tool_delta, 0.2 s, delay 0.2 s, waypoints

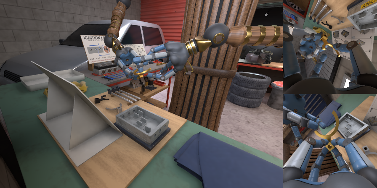R -10 183 645, 59 52 -62, -44 85 29, 22, tips 0 -20 178, 19 0 179, 0 21 178, -18 0 178. L 38 139 585, -82 51 26, 33 79 -51, 39, tips 0 29 179, 146 0 157, 0 -29 179, -146 0 158. Base. Camera 395, 1 42 91, 100 -3 0

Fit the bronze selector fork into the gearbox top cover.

R500499500499500500486t500524485i464500474m501464475r532501478 L500500538494500495483t500491500i500500500m500510500r499500499 B500500500
